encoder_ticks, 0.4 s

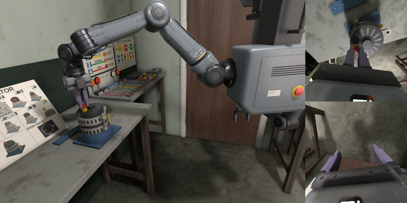R joints 8 -1 -6 91 2 -99 4, 480 -204 585, 0 0 -100, 0 100 0, 94. L joints -4 142 -107 75 34 64 -36, -17 809 1029, 0 0 -100, 59 -81 0, 16. Torso joints 255. Base. Camera -686 532 1288, 92 -2 -38, -5 -100 -7
2144,2041,1979,3080,2069,920,2097,94,2006,3658,826,2905,2439,2781,1634,16,255,0,0,2048

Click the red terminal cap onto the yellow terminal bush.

2144,2041,1978,3080,2070,920,2097,94,2005,3656,826,2907,2438,2776,1632,0,255,0,0,2048
